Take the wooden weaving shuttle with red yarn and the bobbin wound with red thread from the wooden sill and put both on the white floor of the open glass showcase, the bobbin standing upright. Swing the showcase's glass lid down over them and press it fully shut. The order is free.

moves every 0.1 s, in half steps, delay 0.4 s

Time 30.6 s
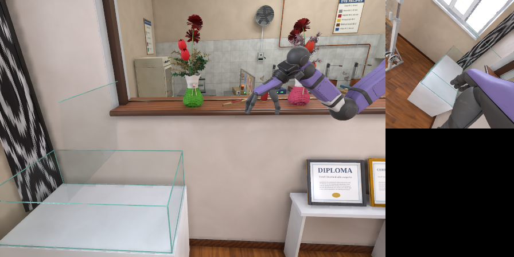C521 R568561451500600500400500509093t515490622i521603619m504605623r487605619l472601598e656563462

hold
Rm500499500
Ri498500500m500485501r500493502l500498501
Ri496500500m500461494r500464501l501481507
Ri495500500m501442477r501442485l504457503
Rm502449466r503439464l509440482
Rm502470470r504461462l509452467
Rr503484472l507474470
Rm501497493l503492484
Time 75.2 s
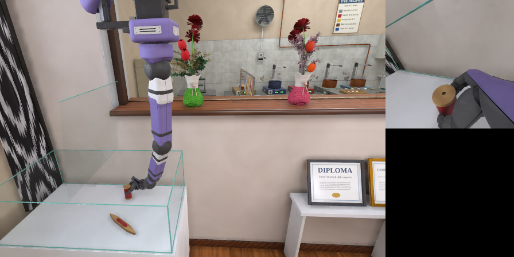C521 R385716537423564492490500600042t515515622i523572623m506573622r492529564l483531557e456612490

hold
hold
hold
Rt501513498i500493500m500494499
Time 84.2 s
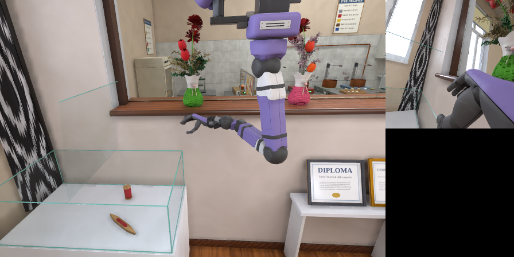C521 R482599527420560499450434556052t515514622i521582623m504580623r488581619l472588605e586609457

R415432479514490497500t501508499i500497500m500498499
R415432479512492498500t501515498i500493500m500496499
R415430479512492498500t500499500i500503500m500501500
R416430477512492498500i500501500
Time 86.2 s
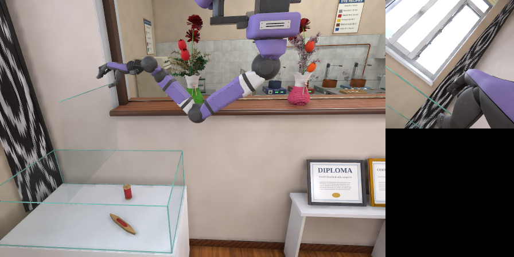C521 R388532505433574504427433507050t515515622i521580623m504580623r488581619l472582606e501571497

hold
R500502500
hold
R498508500
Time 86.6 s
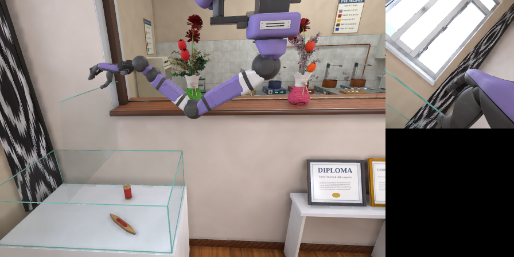C521 R382533505433574505426433505050t515515622i521580623m504580623r488581619l472582606e498568496

R496516501
R492530500
R486544501
R490554502
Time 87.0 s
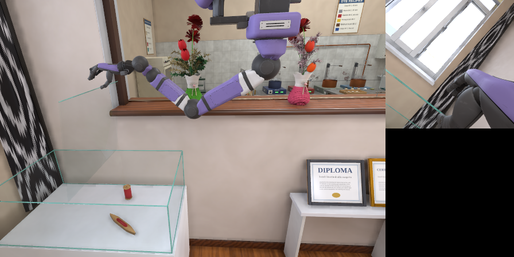C521 R382534505433574505426433505050t515515622i521580623m504580623r488581619l472582606e499568496

R498556500
R518550499500500502500
R540538497501500504500
R566534496499500506500
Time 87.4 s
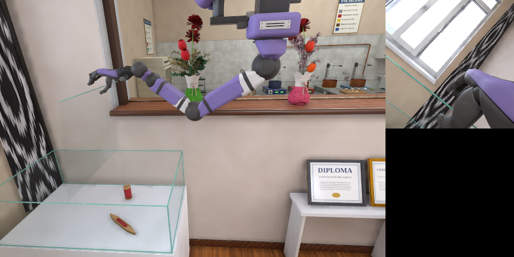C521 R380543505433574505426433505050t515515622i521580623m504580623r488581619l472582606e501571495

R584540494499500504500
R597548494501500504500i500495500l501499500
R600548493501500506500
R600550493499500506500i500499500
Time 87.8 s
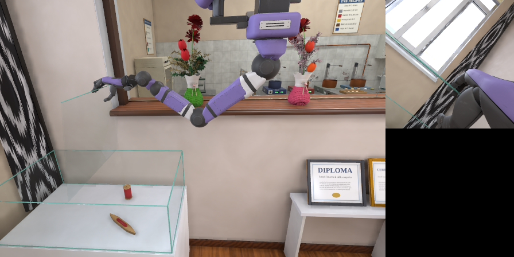C521 R388551504431572505428431505052t515515622i521584623m504580623r488581619l472583606e509582493

R598554492499500506500
R596560492500500508500i500501500
R590564493501500508500
R586568494501500508500t500504499
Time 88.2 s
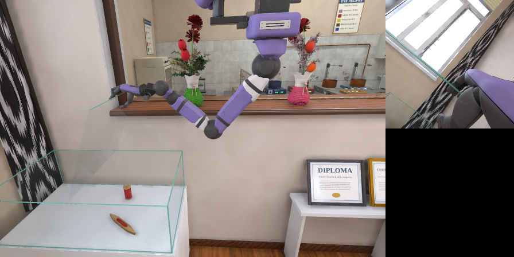C521 R409561503428569505431428505050t515515622i521579623m504580623r488581619l473582606e528597491

R584572494500500508500t500505499
R580574493500500508500t499507499
R574578494501500506500t499508498
R570580495501500504500t499510498
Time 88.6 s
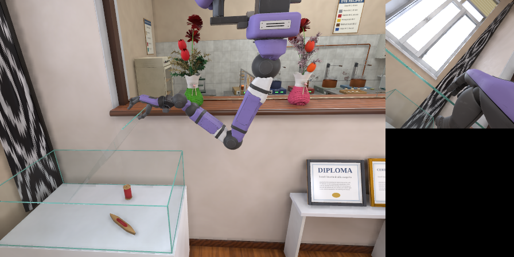C521 R430575501425565506435424505054t515511623i521580623m504580623r488581619l473582606e552608485

R564584496t500512497
R560588495500500502500t500512497
R554590496t500512497
R550594497t499511497
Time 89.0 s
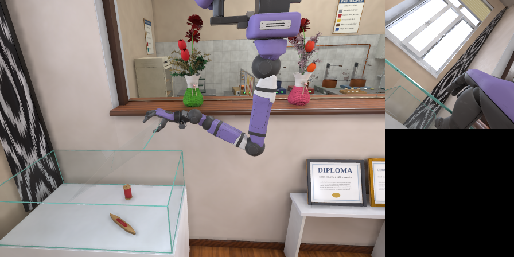C521 R446593500422562506438422505056t515509623i521580623m504580623r488581619l473582606e576612476

R544596496t499511497
R538598497
R532596498
R524584499
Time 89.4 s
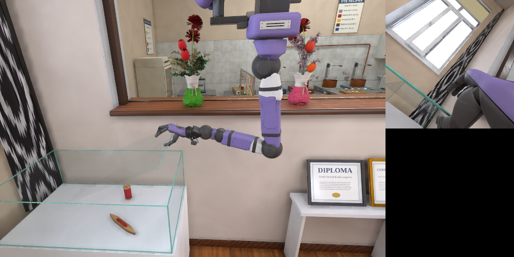C521 R458614499421561506439421504051t516514622i521580623m504580623r488581619l473582606e591610468

R518570499t499507499
R510550500t499506499
R506528499
R502510500t499506500
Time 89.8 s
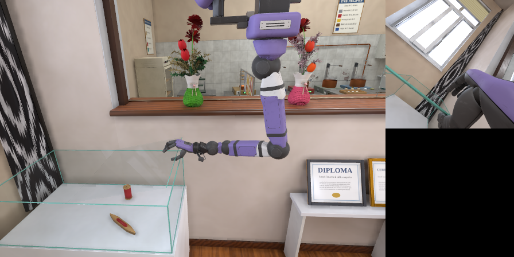C521 R465636499421561506440420504048t515517621i521580623m504580623r488581619l473582606e594609465

Rt499505500
hold
hold
R504500501
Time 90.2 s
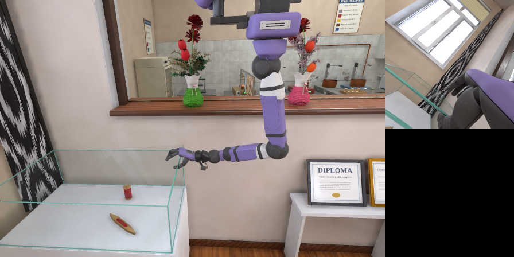C521 R467644498421560506440420504049t515516621i521580623m504580623r488581619l473582606e593609465

R510506500
R514512499
R518514499t499509499
R520516498
R516512499
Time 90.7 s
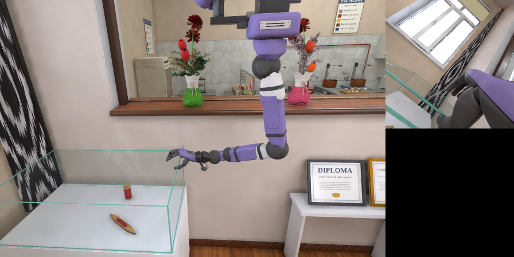C521 R468645498421560506440420504051t515514622i521580623m504580623r488581619l473582606e593609464

R512510498t500511498
R510508498t500512498
R508506499t500513498
R506506499
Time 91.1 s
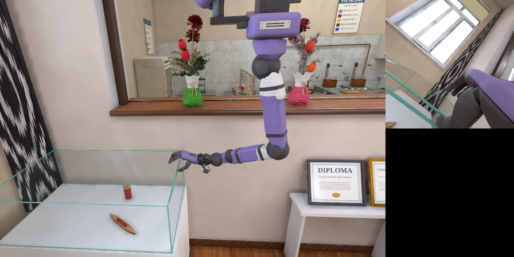C521 R471649498421560506440420504053t515512623i521580623m504580623r488581619l473582606e593609463

R506506499t501514497
R506506499t501514497
R506504499t501515497
R508506499
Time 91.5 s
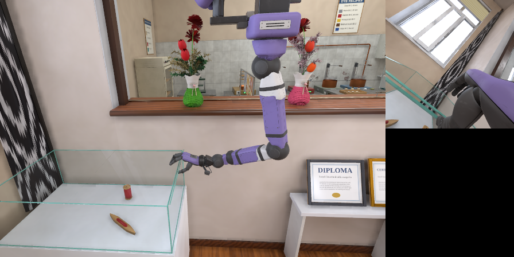C521 R472651498421561506440420504053t514512623i521580623m504580623r488581619l473582606e593609463

R510508498
R512510498
R512516500t501507498
R510524498t500503499
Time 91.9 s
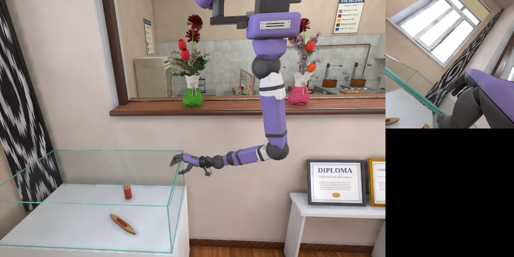C521 R473653498421561506439421504048t515517622i521580623m504580623r488581619l473582606e592609463

R506528499t500495501
R504530499t499491502
R502528502t500491502
R500524500t500494501
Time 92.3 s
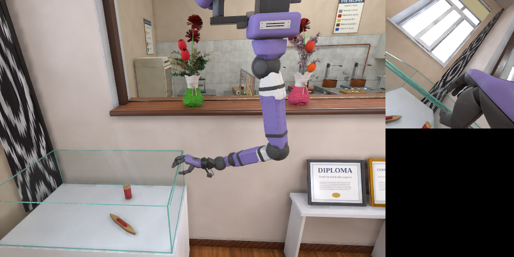C521 R475656498421561506439421504039t516526620i521580623m504580623r488581619l473582606e592609462

R500518500
R502516500
Rm500497500
Ri500495500m500495500
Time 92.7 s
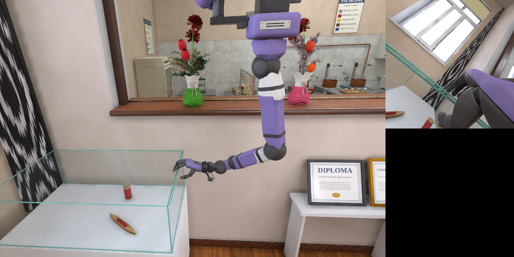C521 R475661498421561506439421504050t515517622i521581623m504581623r488581619l473582606e589610463

Ri500493500m500494500r500498500
Rm500493500
Rt500493500i499499500m501500500r500504500l499506499
R502502500t500485500i499507499m500510500r500511500l499512496
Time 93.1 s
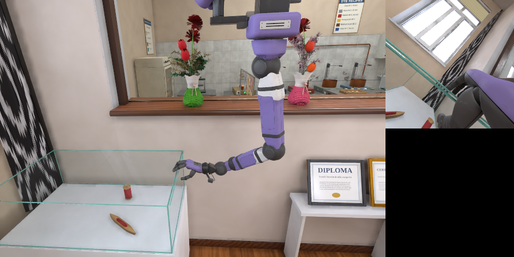C521 R476662498420560507440420504054t515515622i521584623m504584623r488582619l473582606e589610464

R508492499t500481500i499514498m500517500r500522499l499514495
R514466497i500515497m500518499r500516499l500511495
R522440498i501510498m500509500r500507500
R528420497i501503499m500501500
R528408499
R526406497
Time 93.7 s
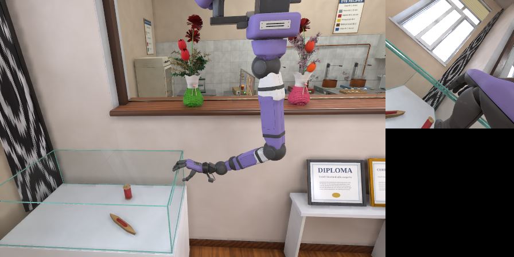C521 R477660498421561506439421504081t515499622i520594622m504596623r488598620l472594602e591609461

R522412498
R514434499
R508458500
R504480501
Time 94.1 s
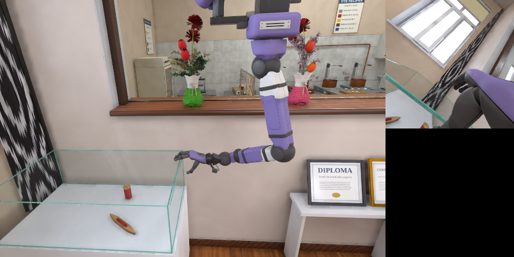C521 R483642497422562506438421504090t515495622i521599620m504600623r488600620l472598600e596605450

hold
hold
hold
R500500500
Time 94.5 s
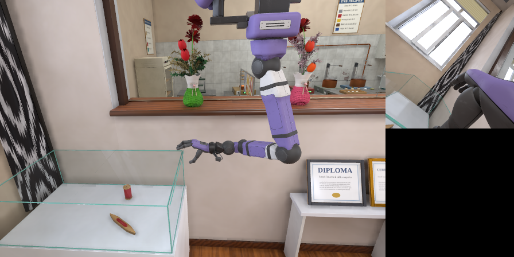C521 R485630497422562506439421504090t515495622i521599620m504600623r488600620l472598600e597604445

hold
hold
hold
hold
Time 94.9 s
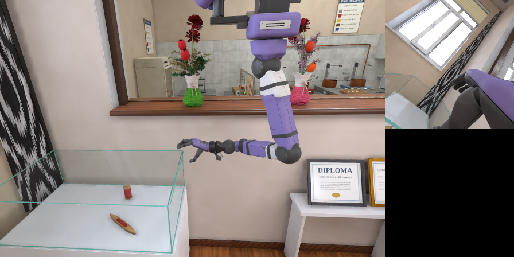C521 R485630497421561506439421504090t515495622i521599620m504600623r488600620l472598600e596604445

hold
hold
hold
hold
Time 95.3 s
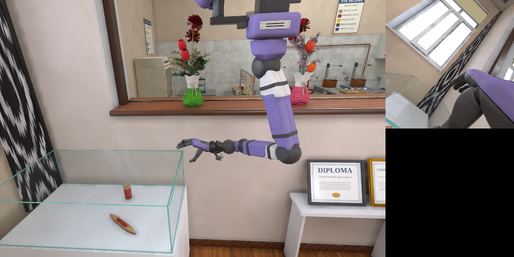C521 R485629497421561506439421504090t515495622i521599620m504600623r488600620l472598600e596604445

done
